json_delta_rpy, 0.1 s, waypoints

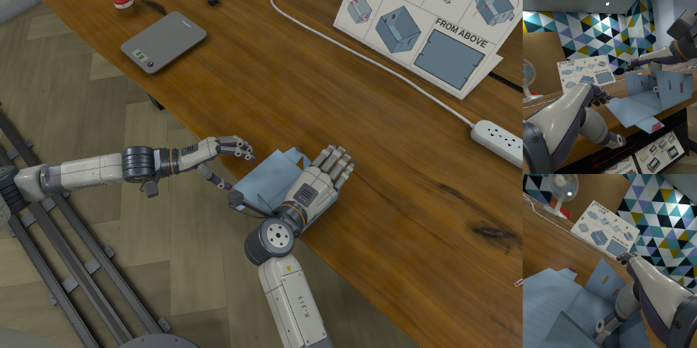R 689 -1 41, 51 19 -84, 85 4 53, 96, tips 15 -36 106, 21 129 107, 4 130 108, -13 130 105, -31 125 83. L 597 154 19, 42 -61 -67, -78 12 -61, 80, tips 15 1 125, 21 -94 126, 4 -94 125, -12 -95 122, -28 -96 107. Camera 394 -230 758, 28 40 -87, 72 -69 -9

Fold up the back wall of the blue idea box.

{"right": {"position": {"x": 0.3, "y": 0.0, "z": -7.0}, "rotation": {"roll": 0.3, "pitch": -1.1, "yaw": 0.4}, "thumb": {"thumb_x": -0.9, "thumb_y": -1.1, "thumb_z": -0.8}, "middle": {"middle_x": 0.0, "middle_y": 0.0, "middle_z": -0.1}, "ring": {"ring_x": 0.0, "ring_y": 0.1, "ring_z": -0.1}, "little": {"little_x": 0.3, "little_y": -0.1, "little_z": 0.7}}, "left": {"position": {"x": 1.0, "y": -1.7, "z": 0.0}, "rotation": {"roll": 0.0, "pitch": 0.0, "yaw": -0.4}, "grip": 0.84, "thumb": {"thumb_x": 0.2, "thumb_y": 0.2, "thumb_z": -0.2}, "index": {"index_x": 0.0, "index_y": -0.2, "index_z": 0.0}, "middle": {"middle_x": 0.0, "middle_y": -0.2, "middle_z": 0.0}, "ring": {"ring_x": 0.0, "ring_y": 0.2, "ring_z": 0.0}, "little": {"little_x": 0.0, "little_y": -0.6, "little_z": 0.0}}}
